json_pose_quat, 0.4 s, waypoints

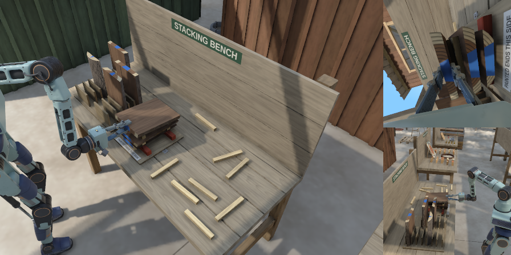R 596 -198 152, 95 30 -10, -10 -3 -99, 23. Base. Camera 421 -1276 1144, 31 65 -69, 90 -43 1
{"arm": {"position": [0.596, -0.198, 0.152], "rotation": [0.540, -0.598, 0.439, -0.397], "gripper": 0.023}, "base": [0.000, 0.000, 0.000]}

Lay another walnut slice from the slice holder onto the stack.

{"arm": {"position": [0.591, -0.199, 0.129], "rotation": [0.570, -0.570, 0.420, -0.418], "gripper": 0.000}, "base": [0.001, 0.000, 0.000]}
